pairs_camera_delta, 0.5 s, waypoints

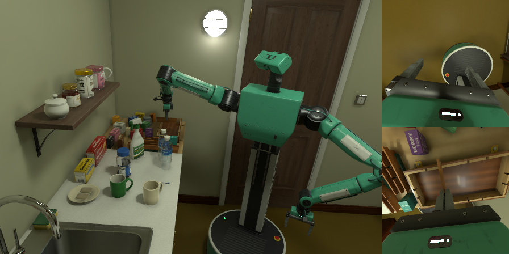R -183 -66 2017, -6 91 40, 2 -40 91, 3. L 584 558 1454, -6 91 41, -89 -23 39, 110. Base. Camera 1804, 6 -91 -41

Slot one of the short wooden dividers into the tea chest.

R: position x=+22 y=-6 z=+86 rotation rx=+0.2 ry=+0.0 rz=+0.1 grip=-3 | L: position x=+0 y=+0 z=+0 | base forward=+0 left=+0 turn_left=+0.0
